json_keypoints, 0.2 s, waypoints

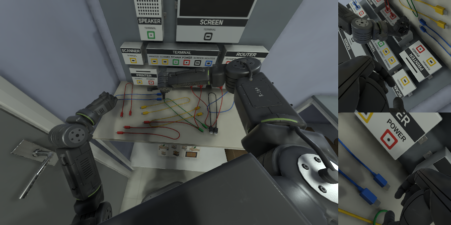R 618 -189 900, -2 -3 -100, 95 -30 -1, 13, tips 15 21 91, 14 57 91, 6 36 63, -8 34 55, -18 33 50. L 542 96 1055, 98 6 -17, -6 100 0, 10, tips 14 -23 90, 14 -56 91, 6 -36 62, -8 -33 55, -18 -33 50. Base. Head -22 52. Camera 124 -29 1394, 57 -23 -79, -37 -93 0
{"right": {"points": [620.0, -186.4, 1019.9, 602.1, -184.3, 900.0, 634.0, -194.5, 899.8], "thumb": [14.9, 20.9, 90.9], "index": [14.2, 57.5, 91.3], "middle": [5.6, 36.5, 62.7], "ring": [-8.1, 34.0, 55.3], "little": [-17.6, 32.6, 50.4]}, "left": {"points": [424.1, 89.5, 1075.5, 541.2, 111.5, 1054.9, 543.0, 81.4, 1054.8], "thumb": [13.9, -23.3, 90.4], "index": [14.4, -55.8, 91.5], "middle": [5.6, -36.4, 62.1], "ring": [-7.9, -33.4, 55.5], "little": [-17.9, -32.7, 49.7]}, "base": [0.0, 0.0, 0.000], "head": [-0.378, 0.908]}

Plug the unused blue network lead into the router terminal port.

{"right": {"points": [633.5, -182.6, 1000.9, 618.3, -177.2, 880.8, 649.6, -188.9, 881.0], "thumb": [14.8, 21.0, 90.9], "middle": [5.6, 36.5, 62.8], "ring": [-8.2, 34.1, 54.4], "little": [-17.5, 32.6, 50.3]}, "left": {"points": [424.2, 90.7, 1075.2, 541.3, 112.8, 1054.7, 543.1, 82.3, 1054.5], "thumb": [13.8, -23.3, 90.4], "index": [14.3, -55.6, 91.5], "middle": [5.6, -36.4, 62.2], "ring": [-8.0, -33.3, 55.5], "little": [-17.3, -32.8, 49.0]}}
